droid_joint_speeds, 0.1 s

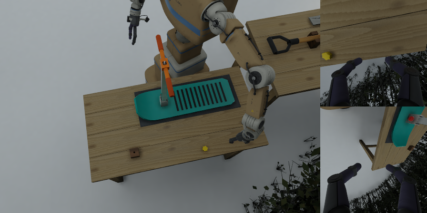R joints 79 20 -87 132 -84 -41 120, 346 -63 235, 43 36 -83, 14 88 45, 60, tips 0 -38 146, 0 38 147. L joints 30 91 -89 59 -34 27 47, 105 735 86, 0 0 -100, -90 43 0, 56, tips 0 36 146, 0 -36 146. Torso joints 507. Base. Camera 628 787 1379, -18 -32 -93, -87 49 -1

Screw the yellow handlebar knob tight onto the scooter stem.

[0.00, 0.00, 0.00, 0.01, 0.00, 0.00, 0.01, 0.52, 0.000, 0.000, 0.000, 0.000, 0.000, 0.000, 0.00, 0.00, 0.00, -0.01, 0.01, 0.01, 0.00, 0.55, 0.000, 0.000, 0.000, 0.000, 0.000, 0.000, 0.000, -0.060, -0.001, -0.34]
